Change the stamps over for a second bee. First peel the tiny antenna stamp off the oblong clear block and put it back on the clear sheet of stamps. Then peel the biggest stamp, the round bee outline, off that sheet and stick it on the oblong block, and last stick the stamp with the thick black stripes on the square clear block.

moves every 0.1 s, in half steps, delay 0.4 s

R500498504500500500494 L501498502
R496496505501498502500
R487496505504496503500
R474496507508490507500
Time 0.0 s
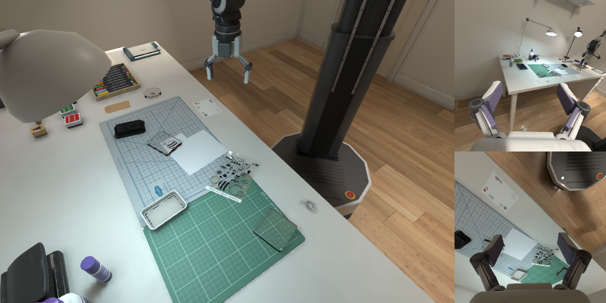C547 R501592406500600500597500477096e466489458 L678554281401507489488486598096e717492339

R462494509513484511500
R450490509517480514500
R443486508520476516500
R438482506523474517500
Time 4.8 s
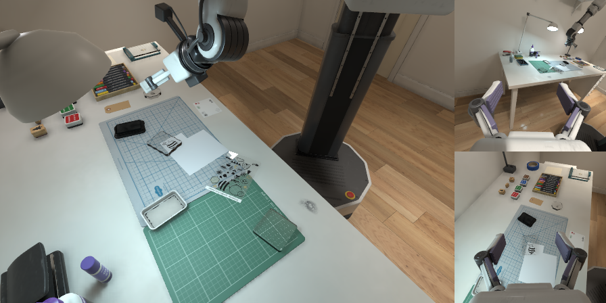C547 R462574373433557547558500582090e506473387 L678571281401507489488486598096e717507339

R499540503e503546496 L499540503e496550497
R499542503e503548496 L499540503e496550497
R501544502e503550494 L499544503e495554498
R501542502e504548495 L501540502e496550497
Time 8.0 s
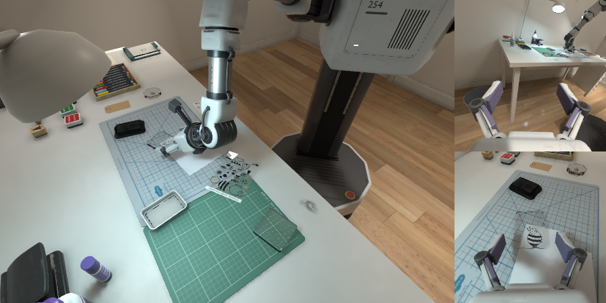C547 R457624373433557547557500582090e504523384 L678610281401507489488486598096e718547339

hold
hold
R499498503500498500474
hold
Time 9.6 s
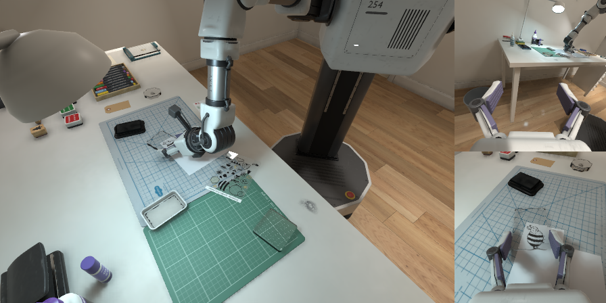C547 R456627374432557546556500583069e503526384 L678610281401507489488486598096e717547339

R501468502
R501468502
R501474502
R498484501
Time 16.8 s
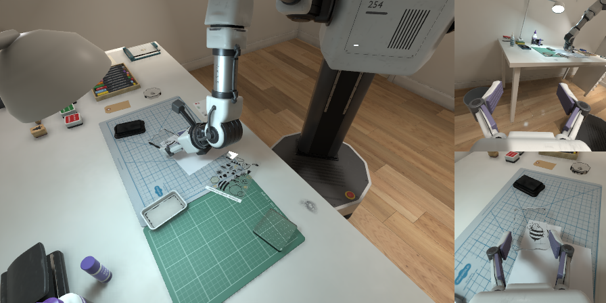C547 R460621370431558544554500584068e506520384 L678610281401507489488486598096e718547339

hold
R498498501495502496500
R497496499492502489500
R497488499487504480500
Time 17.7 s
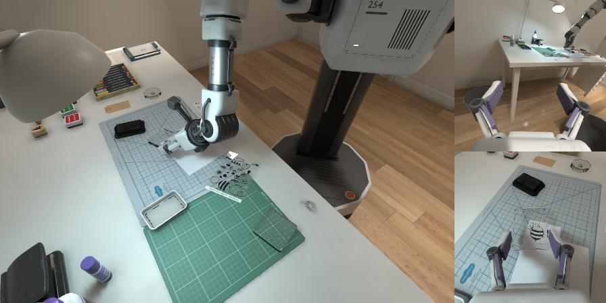C547 R459619370438566542556500583068e502515390 L678610281401507489488486598096e718547339

R495476498477508469500
R495476498476508468500
R495478498476506468500
R495480498474506469500
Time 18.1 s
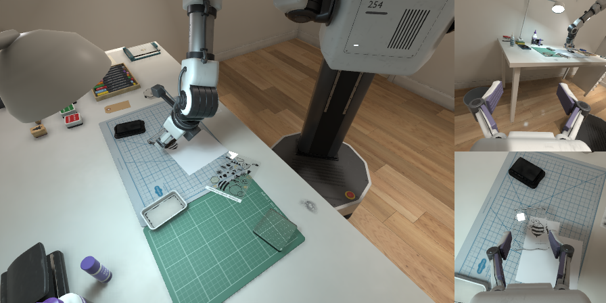C547 R458614369456584532559500581068e493508405 L678610281401507489488486598096e717547339

R496484500475506470500
R496484500475506470500
R495486498475506470500
R496488497475506470500
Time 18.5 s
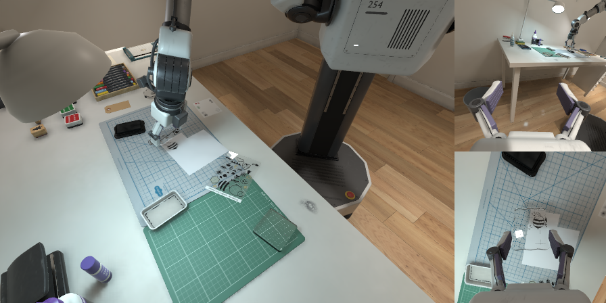C547 R457609368481597516563500577068e485508420 L678610281401507489488486598096e717548339

R496492497473508471500
R497494499473508471500
R497496499473506471500
R497498499473506471500
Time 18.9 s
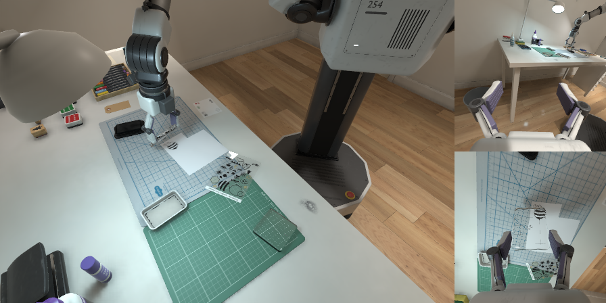C547 R456607368502600498566500575068e478512433 L678609281401507489488486598096e717548339

R496502497471506472500
R496504497471506472500
R499508498471506472500
R499510498471508472500
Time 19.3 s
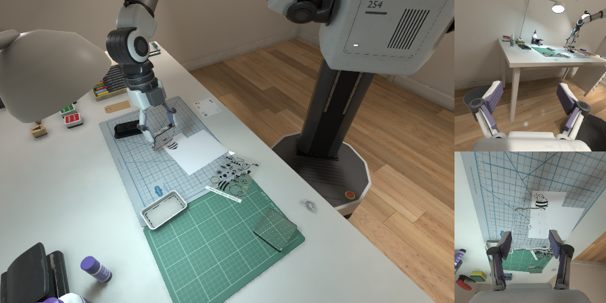C547 R455606367519596481570500572068e473520443 L678609281401507489488486598096e717548339

R499512498471508472500
R499512498471506475500
R499512498474506478500
R500514500478504480500
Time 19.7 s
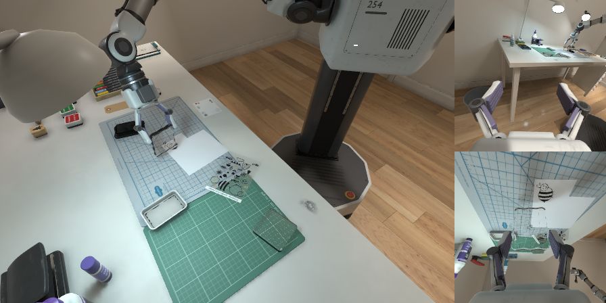C547 R454608366538583459573500568068e469529450 L677609281401507489488486598096e717548339

R502510499483504486500
R501506502488502491500
R496506509493502495500
R490510519
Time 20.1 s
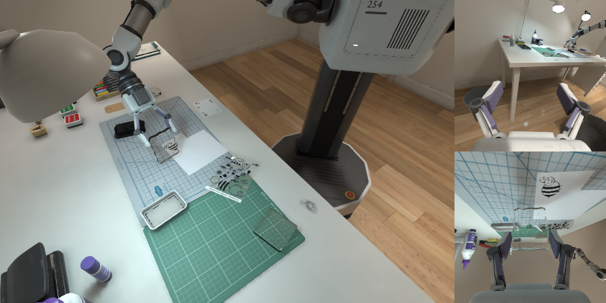C547 R453611365548569445576500565068e468536451 L677609281401507489488486598096e717548339

R486512524504500503500
R483516527508500507500
R484518525517500514500
R482520526522500520500
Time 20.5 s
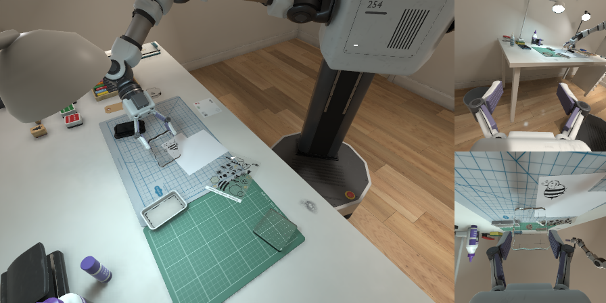C547 R452614366551561439577500564069e467538451 L678609281401507489488486598096e717548339

R486520524528500521500
R486518521528500523500
R489518517529500525500
R491516516528500526500
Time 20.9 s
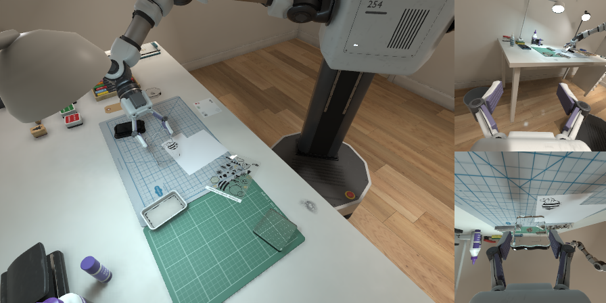C547 R448617370547568444577500564069e467539453 L677609281401507489488486598096e717548339

R491516514528500526500
R492516511527500524500
R496516509526500522500
R496516509525500521500
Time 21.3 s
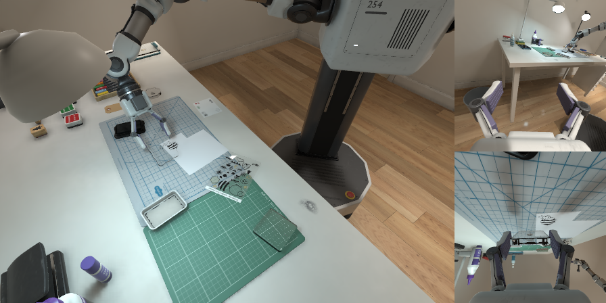C547 R445621374535584458577500564069e467536452 L678609281401507489488486598096e717548339

R498514508524500519500
R499512507521500518500
R501512506520500516500
R500510504518500516500
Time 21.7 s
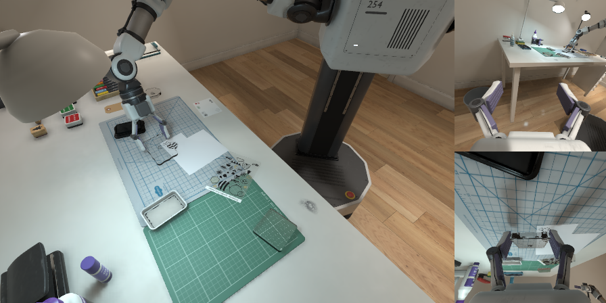C547 R444625376521594474577500564069e469531446 L677610281401507489488486598096e717548339

R500506504512500509500
hold
hold
hold
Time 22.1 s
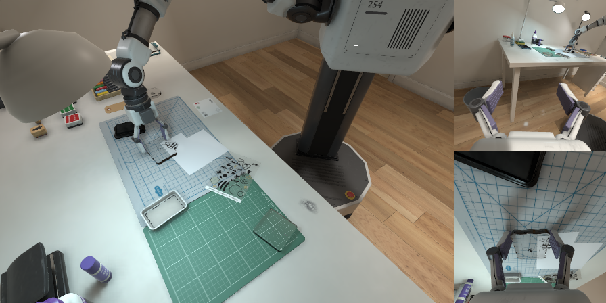C547 R443628377510599488577500564069e471528438 L678609281401507489488486598096e717548339

R501502502500500500511
hold
hold
hold
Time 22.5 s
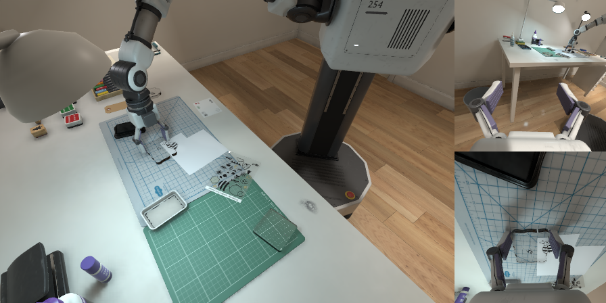C547 R443628377507599492577500564069e471527437 L678609281401507489488486598096e717548339

R502492504
R502486504
R502478504
R502470504
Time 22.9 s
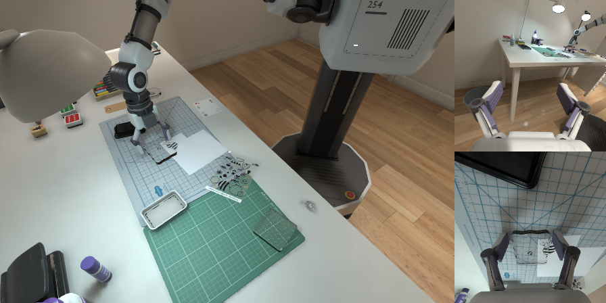C547 R443629377507599492577500564080e471527436 L677610281401507489488486598096e717548339

R504470500499500498460
R507476496496500497460
R513484491492500493460
R518486483487500489460
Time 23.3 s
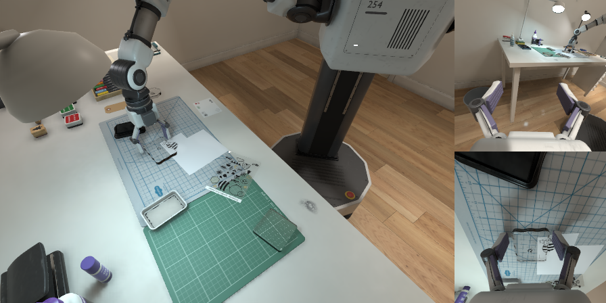C547 R443626377507599492577500564080e471526439 L677609281401507489488486598096e717548339

R523488479483500486500
R522492477483500486500
R520498482484500488500
R516502487488500491500
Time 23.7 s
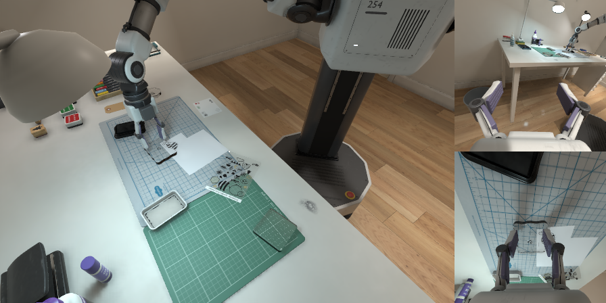C547 R444622375510599488577500564034e471526441 L678610281401507489488486598096e717548339

R511502492492500493500
R507502496
hold
hold
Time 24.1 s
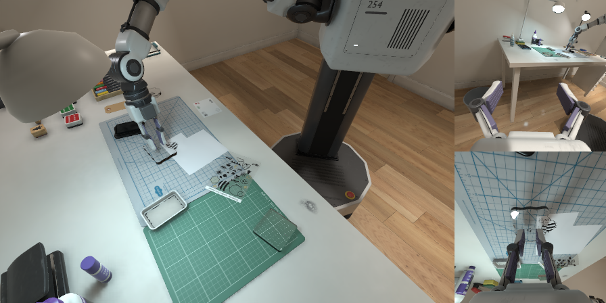C547 R448621371518596478577500564021e471527441 L678610281401507489488486598096e717548339

hold
hold
hold
R504496503
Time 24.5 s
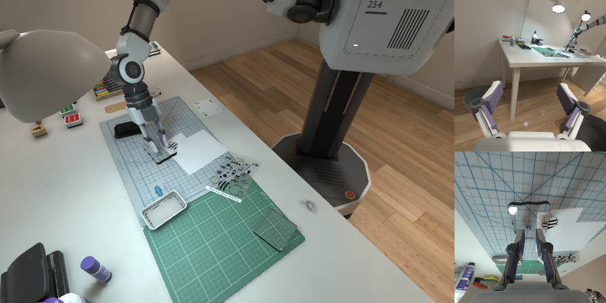C547 R449622369521595475577500564021e471527441 L677609281401507489488486598096e717548339

R505496502
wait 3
R500500500
R501502497
R501504497
R501504502
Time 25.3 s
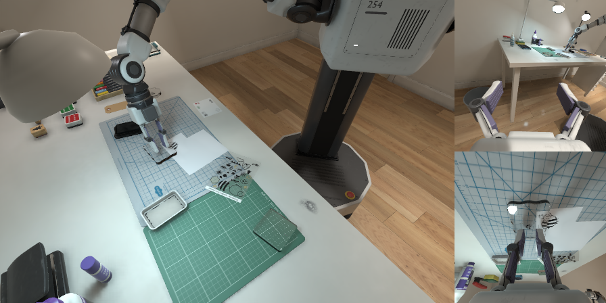C547 R450622369521595475577500564021e471527441 L678609281401507489488486598096e717548339

R502506504
R502508504
hold
hold
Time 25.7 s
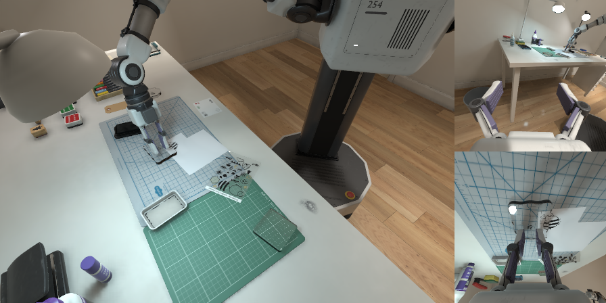C547 R449623369521595475577500564021e471527439 L678610281401507489488486598096e717548339

R501506502
hold
hold
R504502503
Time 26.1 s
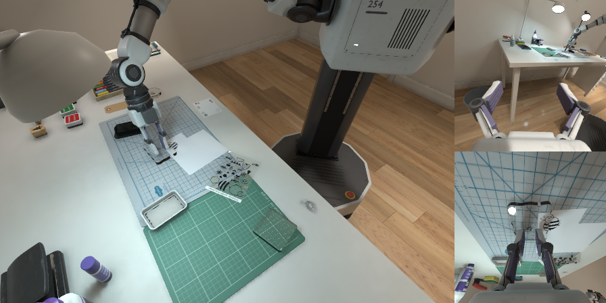C547 R449624369521595475577500564021e471527438 L678610281401507489488486598096e717548339

R504500503497500499490
R504500503497500499489
hold
hold
R501500502502500499500
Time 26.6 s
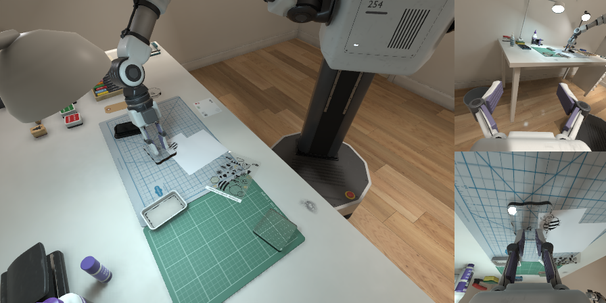C547 R449623369521595475577500564017e471527438 L678610281401507489488486598096e717548339

R501500502504500495500
R501500502507500492500
R499500503509500488500
R500498500513500486500
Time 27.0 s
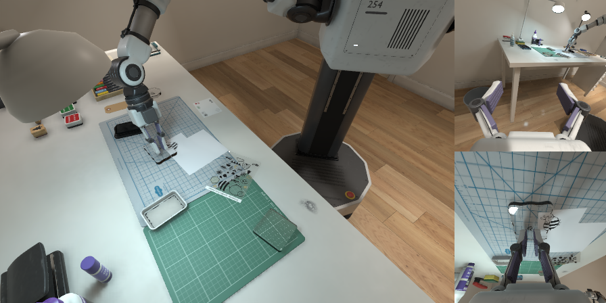C547 R449623369521595476577499564012e471527438 L678609281401507489488486598096e717548339

R500496500514500483500
R500492500513500486500
R501486502504500495500
R504480503494500506500
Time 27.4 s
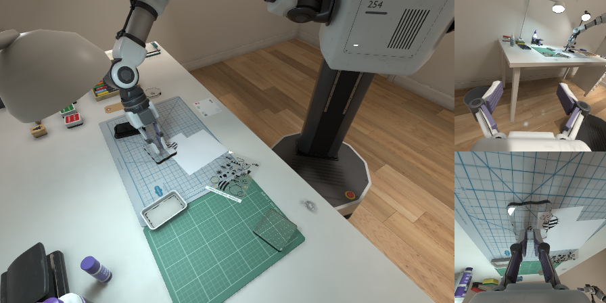C547 R449623369528594481576490564012e472527431 L678609281401507489488486598096e717548339

R516478505487504514500
R522482504490506515500
R517488502
R505496502499502503500
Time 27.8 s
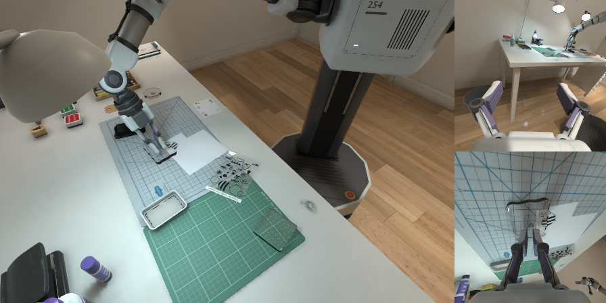C547 R449621368532593485576484563010e473527428 L677610281401507489488486598096e717547339

hold
R501498502
hold
R500498504498500501511
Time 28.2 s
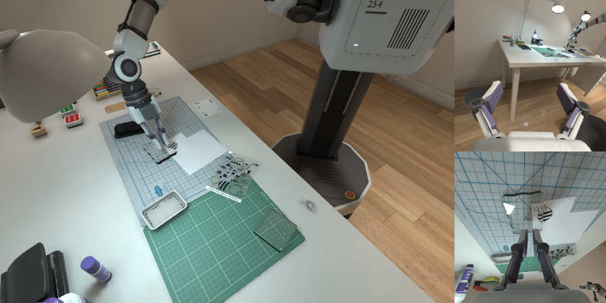C547 R451619368525595479579492561010e472525437 L678609281401507489488486598096e717548339

R497502506497498504500
R493504508494496506500
R490506510492496507500
R492504511492496507500
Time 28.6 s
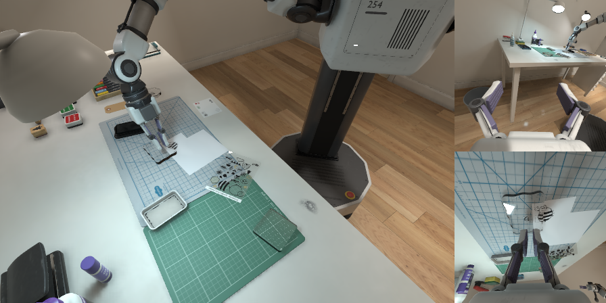C547 R451620369525595479579493561018e472525437 L677609281401507489488486598096e717547339

R496502509
R498500505497498504500
hold
hold
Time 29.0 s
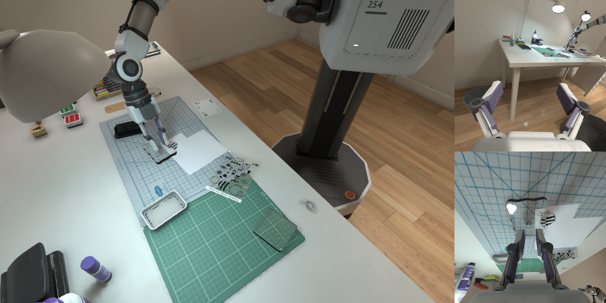C547 R449621370522594476577498564021e470527441 L677609281401507489488486598096e717548339

hold
R498502505
R497506506
R498506505
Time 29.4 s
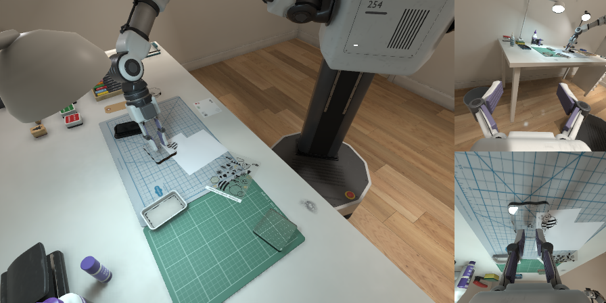C547 R449621370521595475577500564021e470528443 L678610281401507489488486598096e717548339

R500506504
R502506504
R502506504
hold
hold
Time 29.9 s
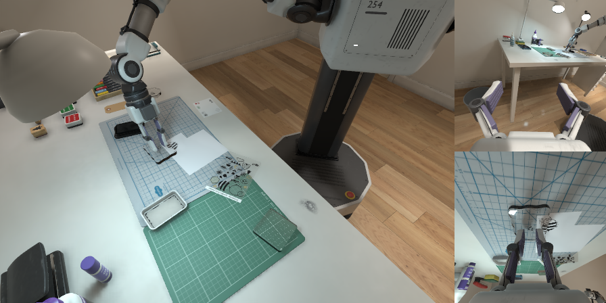C547 R448623371521595475577500564021e470528442 L677609281401507489488486598096e717548339

R503502501
hold
hold
hold
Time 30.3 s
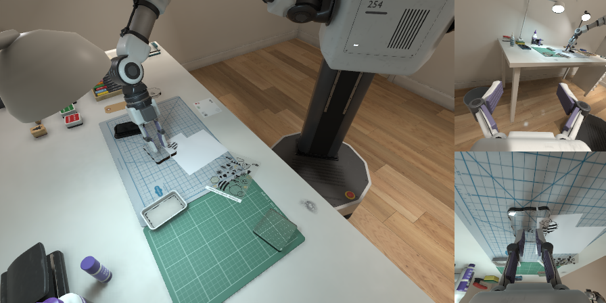C547 R448624371521595475577500564020e470528442 L678609281401507489488486598096e717548339

R502500504
R502498504500500500490
hold
hold
R503498501500500500497
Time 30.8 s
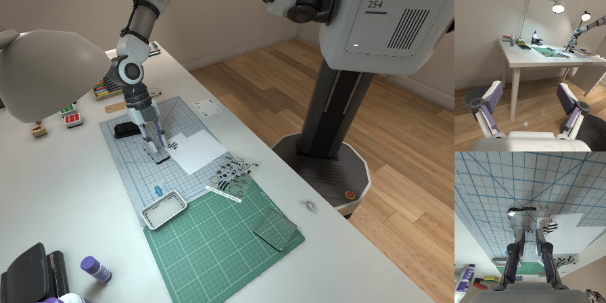C547 R448624371521595475577500564021e470528441 L678610281401507489488486598096e717548339

hold
R501498502503500496500
R499498503507500492500
R499496503509500488500
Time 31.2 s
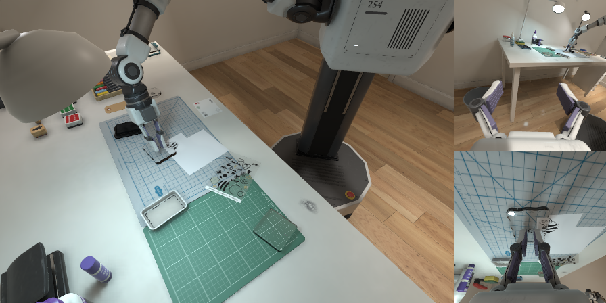C547 R448624371521595475577500564012e470528441 L678609281401507489488486598096e717548339

R500496500511500487500
R500494500514500483500
R500492500512500484496
R503486501504500495500
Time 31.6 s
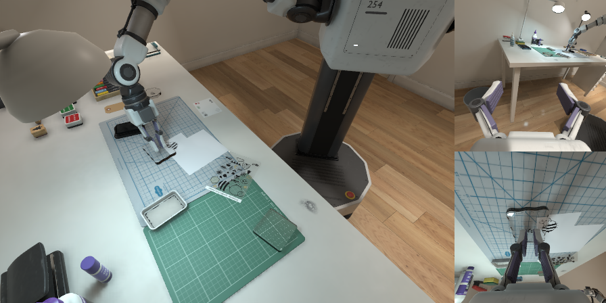C547 R448623371526594479577493564011e471528436 L678610281401507489488486598096e717548339

R505482504495502507500
R506482503493502508505
hold
R503498501
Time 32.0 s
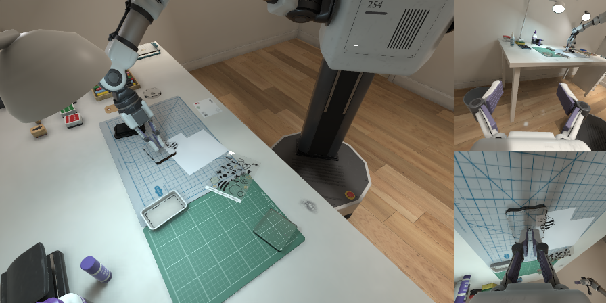C547 R447622370534593486576482563005e473528429 L677610281401507489488486598096e717547339

hold
hold
R502498504501500502511
R504498503503500510500
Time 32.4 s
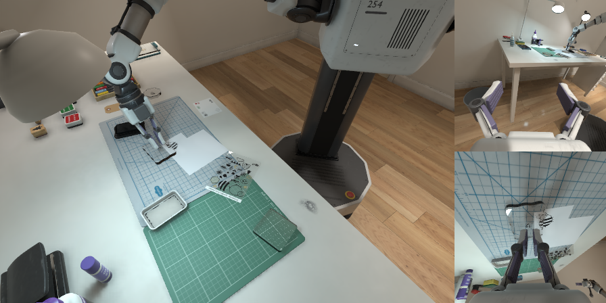C547 R448621371530594483577487563010e472527433 L678610281401507489488486598096e717548339

R503500501504498520500
R504502500505496527500
R503502501508496527500
R503500501507498521500
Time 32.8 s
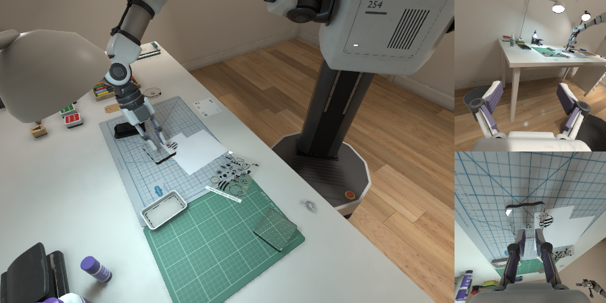C547 R448621371528595484577488563021e472526433 L677609281401507489488486598096e717547339

R502498499503500514500
hold
hold
hold
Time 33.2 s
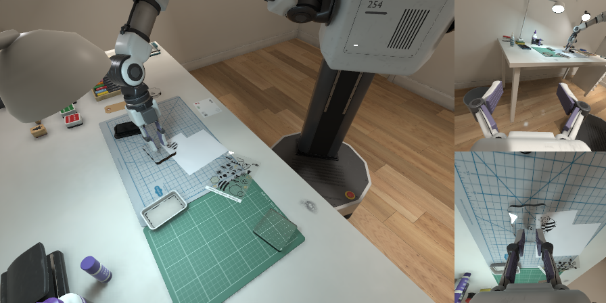C547 R448622370512599489577498564021e473523434 L678609281401507489488486598096e717548339

R502502504
R503506501
R503506501
R503506501
R501506502
